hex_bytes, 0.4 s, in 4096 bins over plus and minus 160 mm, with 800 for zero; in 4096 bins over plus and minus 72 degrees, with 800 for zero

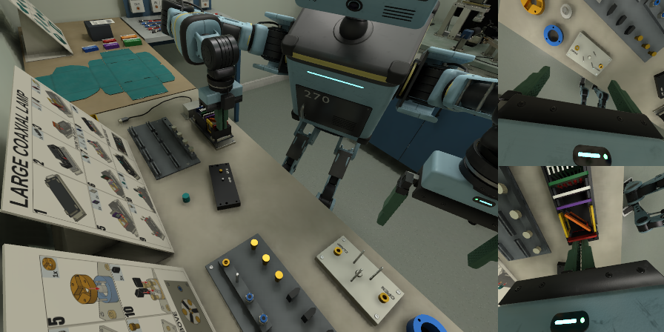R -58 424 600, -1 100 1, 81 0 58, 4. L 274 300 177, 0 100 0, -85 0 52, 110. Base. Camera 1349, 4 70 71, 100 -6 0

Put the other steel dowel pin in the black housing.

7FF80080F803805802D9D800800800800800800000800800800
